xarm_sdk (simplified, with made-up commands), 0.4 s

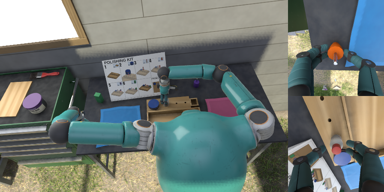R 399 115 110, -1 -1 -100, -97 26 1, 52, tips 0 -35 145, 12 34 147, -12 34 147. L 232 619 52, 0 -1 -100, 0 -100 1, 36, tips 0 27 145, 12 -26 147, -12 -26 146. Base. Camera -321 149 1141, 59 8 -81, -2 -99 -12
right.set_servo_cartesian([398.8, 114.7, 110.2, 179.7, -1.0, -105.2])
right.set_gripper_position(347)
right.move_thumb(0.0, -34.8, 145.3)
right.move_index(11.5, 33.9, 146.7)
right.move_middle(-11.5, 33.7, 146.6)
left.set_servo_cartesian([231.6, 618.8, 51.9, 179.3, -0.1, -0.2])
left.set_gripper_position(241)
left.move_thumb(0.0, 26.7, 145.3)
left.move_index(11.5, -26.2, 146.5)
left.move_middle(-11.5, -26.0, 146.4)
base.move(0.0, 0.0, 0.0)

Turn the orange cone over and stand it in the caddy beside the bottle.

right.set_servo_cartesian([399.9, 114.6, 162.4, 179.6, -1.0, -105.2])
right.set_gripper_position(359)
right.move_thumb(0.0, -35.8, 145.3)
right.move_index(11.5, 35.1, 146.7)
right.move_middle(-11.5, 34.6, 146.5)
left.set_servo_cartesian([231.6, 618.7, 52.1, 179.3, -0.1, -0.2])
left.set_gripper_position(120)
left.move_thumb(0.0, 23.1, 144.6)
left.move_index(11.5, -23.0, 145.7)
left.move_middle(-11.5, -23.4, 145.7)
base.move(-0.2, -0.1, 0.0)
